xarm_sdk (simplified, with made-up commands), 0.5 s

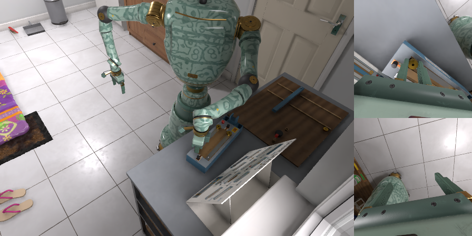R 103 -523 682, 0 0 -100, -56 -83 0, 110. L 590 132 876, -1 -1 -100, -100 -2 1, 23. Base. Camera 1263 192 1798, -66 -16 -73, -27 96 3
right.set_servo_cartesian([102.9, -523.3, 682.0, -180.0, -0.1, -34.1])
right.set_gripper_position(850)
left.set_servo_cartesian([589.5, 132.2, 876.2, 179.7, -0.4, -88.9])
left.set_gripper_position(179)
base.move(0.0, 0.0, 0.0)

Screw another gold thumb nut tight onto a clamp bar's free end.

right.set_servo_cartesian([102.4, -523.2, 682.2, -180.0, -0.2, -34.1])
left.set_servo_cartesian([589.4, 132.5, 876.6, 180.2, -0.4, -156.5])
left.set_gripper_position(1)
base.move(-0.1, 0.0, 0.0)
